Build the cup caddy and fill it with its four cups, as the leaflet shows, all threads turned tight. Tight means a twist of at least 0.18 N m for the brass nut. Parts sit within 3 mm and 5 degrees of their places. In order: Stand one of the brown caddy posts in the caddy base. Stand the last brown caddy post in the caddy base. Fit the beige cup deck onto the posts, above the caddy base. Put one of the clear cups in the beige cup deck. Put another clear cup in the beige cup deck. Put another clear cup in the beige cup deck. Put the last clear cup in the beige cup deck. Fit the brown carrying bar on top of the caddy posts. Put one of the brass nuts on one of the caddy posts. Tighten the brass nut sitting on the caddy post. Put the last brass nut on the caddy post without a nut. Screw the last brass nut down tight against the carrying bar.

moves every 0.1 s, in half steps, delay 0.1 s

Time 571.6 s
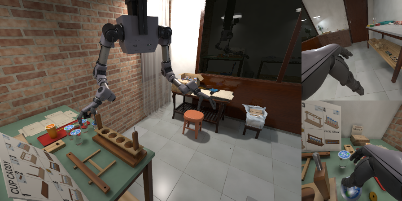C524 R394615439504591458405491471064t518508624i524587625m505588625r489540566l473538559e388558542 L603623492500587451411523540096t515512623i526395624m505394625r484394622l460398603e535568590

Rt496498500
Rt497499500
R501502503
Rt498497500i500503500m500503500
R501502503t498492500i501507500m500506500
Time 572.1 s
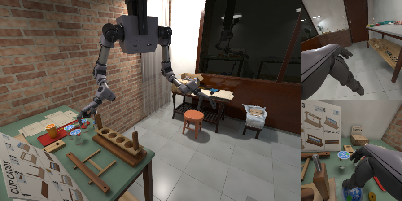C524 R394615439504591458405490471068t514505624i524588625m505588625r489540566l473538559e388558542 L603623492500587451411523540096t515512623i526395624m505394625r484394622l460398603e535568590

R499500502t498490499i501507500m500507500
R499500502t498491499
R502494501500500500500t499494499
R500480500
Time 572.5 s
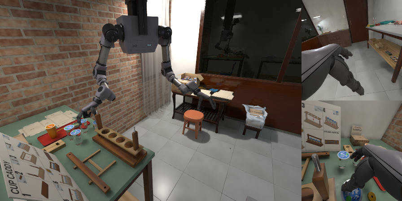C524 R394614440504591458405490471085t513495624i525595625m505595625r489540566l473538559e388558542 L603623492500587451411523540096t515512623i526395624m505394625r484394622l460398603e535568590

R507472507t501501500
R526474526t502504501
R543486540500502500500
R546506542
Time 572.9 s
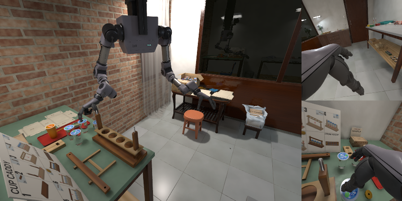C524 R398610443503591458405490471084t514496624i525595625m505595625r489540566l473538559e388558544 L602623492500587451411523540096t515512623i526395624m505394625r484394622l460398603e535568590

R534520529
R516524515
R505518503
hold
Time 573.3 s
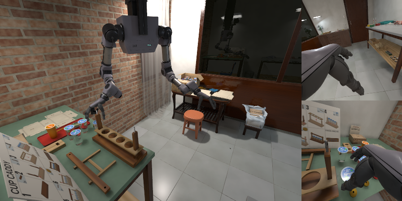C524 R404613448503591458405490472082t515498625i525595625m505595625r489540566l473538559e399560551 L603623492500587451411523540096t515512623i526395624m505394625r484394622l460398603e535568590

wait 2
Ri500498500m500499500
R499502502t500503500i500495500m500495500
R501508503t500504500i499495500
R501510503500498500500i500495500m500495500
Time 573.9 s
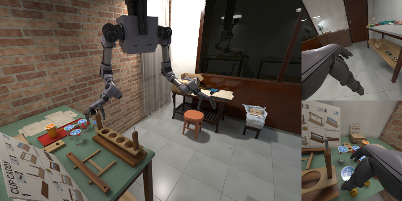C524 R404614448503591458405490472080t515499625i525593625m505594625r489540566l473538559e399560551 L603623492500587451411523540096t515512623i526395624m505394625r484394622l460398603e535568590

R502510501t500503500m500496500
R499510502t500503500
R501512503t500503500m500499500
R502510501i500498500m500498500
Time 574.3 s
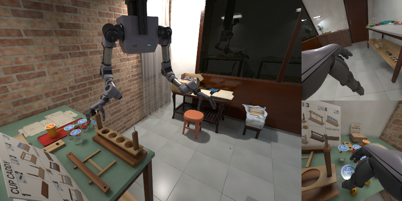C524 R404616448503591458405490471069t515504625i524588625m505588625r489540566l473538559e399560552 L603623492500587451411523540096t515512623i526395624m505394625r484394622l460398603e535568590

R500510500t500499500i500499500m500500499
R498510499t500499500m500501500
R500510500t500501500i500501500m500501500
R500510500
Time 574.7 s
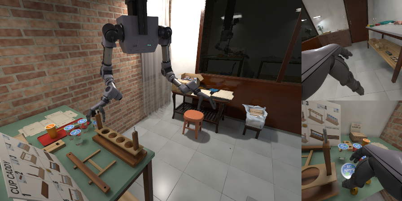C524 R404618449504591458405490471069t515504625i524587625m505588625r489540566l473538559e400561551 L603623492500587451411523540096t515512623i526395624m505394625r484394622l460398603e535568590

R500510500
R500510500
R500510500
R500510500
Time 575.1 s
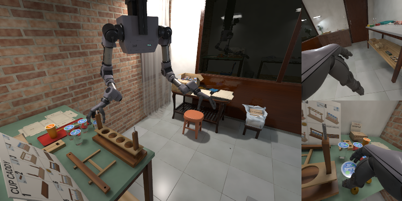C524 R404620449504591458405490471068t515505625i524588625m505588625r489540566l473538559e400561551 L603623492500587451411523540096t515512623i526395624m505394625r484394622l460398603e535568590

R500510500
R500508500
hold
hold
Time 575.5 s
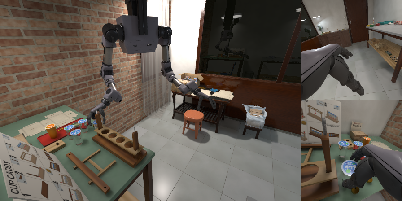C524 R404622448504591458405490471068t515505625i524588625m505588625r489540566l473538559e401561551 L603623492500587451411523540096t515512623i526395624m505394625r484394622l460398603e535568590

hold
Rt500502500i500497500m500497500
Rt500505500i499493500m500494500
Rt500508500i499490500m500491500
Rt500510500i500495500m500495500
Rt500503500i500495500m500495500
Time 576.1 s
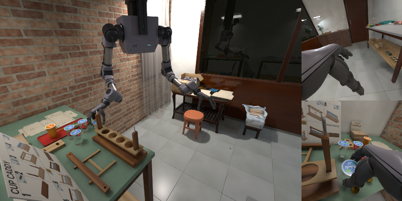C524 R404622449504591458405490471057t515510625i524581625m505582625r489540566l473538559e401561551 L603623492500587451411523540096t515512623i526395624m505394625r484394622l460398603e535568590

Rt500499500i500499500m500499500
Rt500503500i500496500m500498500r500500499l500500499
Rt501509499i500495499m500497499r500500497l500500497
R500496500t501511499m500496499
R500482500t501512498i499492499m500494499r500500497l500500498
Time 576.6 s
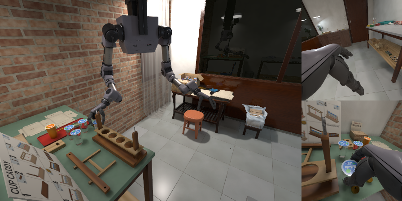C524 R404622449504591458405490471050t515513625i523579625m505578625r489540565l473538558e401561551 L603623492500587451411523540096t515512623i526395624m505394625r484394622l460398603e535568590

R500462500r500500497l500500498
R500438500l500500498
R500420500t501512499r500500497l500500498
R501408498500498500500
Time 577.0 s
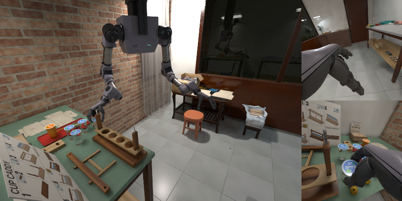C524 R404615449504591458405490471049t515513624i523578625m505577625r489540561l473538555e399560552 L603623492500587451411523540096t515512623i526395624m505394625r484394622l460398603e535568590

R513410499500496500500r500501497l500501498
R535414497500488500500
R562432497500482500500
R584458495500474500500r500501498l500501498
